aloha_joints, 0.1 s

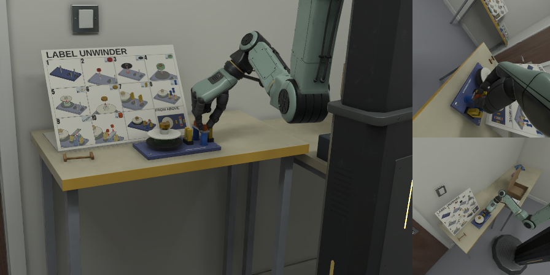R joints 22 1 108 40 -98 -98, 501 -31 927, 29 -5 -96, 18 98 0, 1, tips 19 42 148, 22 70 150, 9 54 76, -14 51 68. Torso joints 772. Base. Camera -688 893 1372, 75 -59 -31, -61 -79 4
[0.389, 0.014, 1.878, 0.701, -1.711, -1.714, 0.01, 0.019, 0.042, 0.148, 0.022, 0.070, 0.150, 0.009, 0.054, 0.076, -0.014, 0.051, 0.068, 0.772, 0.000, 0.000, 0.000]

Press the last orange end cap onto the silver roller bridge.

[0.386, 0.013, 1.860, 0.697, -1.698, -1.723, 0.00, 0.023, 0.068, 0.138, 0.026, 0.046, 0.139, 0.008, 0.054, 0.076, -0.014, 0.051, 0.068, 0.771, 0.000, 0.000, 0.000]
